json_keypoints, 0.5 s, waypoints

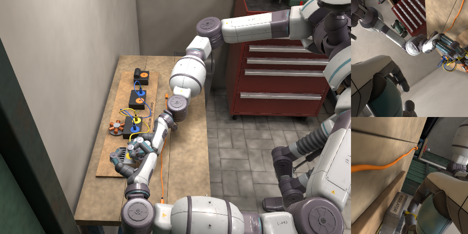R 841 251 63, 94 25 -25, -25 97 0, 0, tips 26 43 133, 27 67 136, 9 56 78. L 826 381 249, 69 -72 9, 72 70 0, 11, tips 24 -36 133, 26 -80 135, 9 -54 92. Base. Camera 657 1020 972, 1 -73 -68, -100 -3 1
{"right": {"points": [728.8, 221.6, 92.8, 843.8, 241.5, 63.1, 838.7, 260.9, 63.1], "thumb": [25.6, 42.8, 133.4], "index": [27.3, 67.1, 136.4], "middle": [8.8, 56.4, 78.2]}, "left": {"points": [743.2, 466.5, 238.0, 837.3, 391.2, 248.8, 815.4, 370.0, 249.0], "thumb": [24.0, -36.3, 133.5], "index": [26.2, -80.1, 135.3], "middle": [8.8, -54.3, 92.4]}, "base": [0.0, 0.0, 0.000]}

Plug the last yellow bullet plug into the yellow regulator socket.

{"right": {"points": [729.1, 221.7, 91.8, 844.0, 241.5, 61.8, 839.0, 260.9, 61.9], "thumb": [27.6, 56.9, 126.3], "index": [29.9, 53.6, 128.4], "middle": [8.8, 55.0, 79.5]}, "left": {"points": [743.6, 466.6, 237.7, 837.8, 391.5, 248.5, 815.5, 369.9, 248.7], "thumb": [24.1, -36.0, 133.1], "index": [26.2, -80.0, 135.3], "middle": [8.8, -54.3, 92.5]}, "base": [0.5, -0.6, -0.001]}
